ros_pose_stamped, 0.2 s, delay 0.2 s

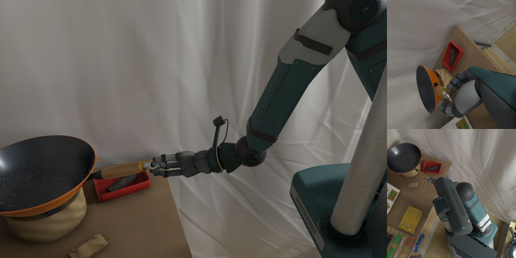R 170 542 1003, -12 98 15, 48 19 -86, 35, tips 15 22 124, 23 72 125, 7 72 125. Base. Camera -425 505 1468, 85 -8 -52, -9 -100 1
pose: {position: {x: 0.1703, y: 0.5423, z: 1.0029}, orientation: {x: -0.617, y: -0.205, z: -0.151, w: 0.745}}
gripper: {position: 0.0354}
thumb: {thumb_x: 0.0152, thumb_y: 0.0217, thumb_z: 0.1240}
index: {index_x: 0.0233, index_y: 0.0723, index_z: 0.1253}
middle: {middle_x: 0.0065, middle_y: 0.0718, middle_z: 0.1251}
base: {forward: 0.0000, left: 0.0000, turn_left: 0.000}

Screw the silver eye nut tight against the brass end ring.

pose: {position: {x: 0.1720, y: 0.5424, z: 1.0052}, orientation: {x: -0.539, y: -0.554, z: -0.252, w: 0.582}}
gripper: {position: 0.0358}
thumb: {thumb_x: 0.0153, thumb_y: 0.0214, thumb_z: 0.1239}
index: {index_x: 0.0233, index_y: 0.0724, index_z: 0.1253}
middle: {middle_x: 0.0066, middle_y: 0.0725, middle_z: 0.1250}
base: {forward: 0.0001, left: 0.0000, turn_left: 0.000}
